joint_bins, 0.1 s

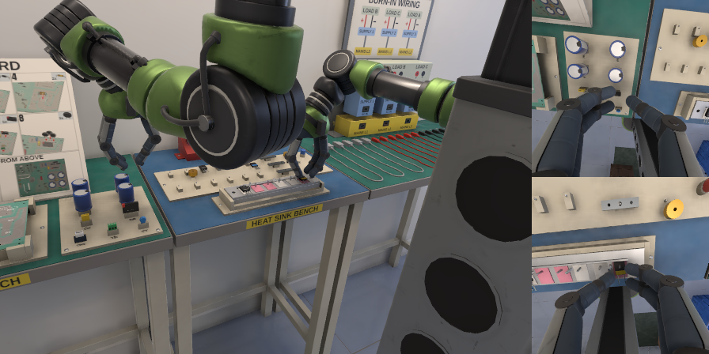R joints -14 -12 106 39 -84 103, 374 -78 54, 0 0 -100, 0 -100 0, 13, tips 0 -16 146, 12 15 147, -12 14 147. L joints 24 -4 108 41 -112 77, 427 299 115, 9 2 -100, 1 -100 -2, 14, tips 0 16 146, 12 -15 147, -12 -15 147. Torso joints 732. Base. Camera -227 386 392, 77 -46 -43, -48 -87 7

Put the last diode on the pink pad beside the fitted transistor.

127 130 128 128 127 130 29 128 128 128 128 128 128 128 128 128 130 128 128 127 127 126 30 128 128 128 128 128 128 128 128 128 128 128 128 128
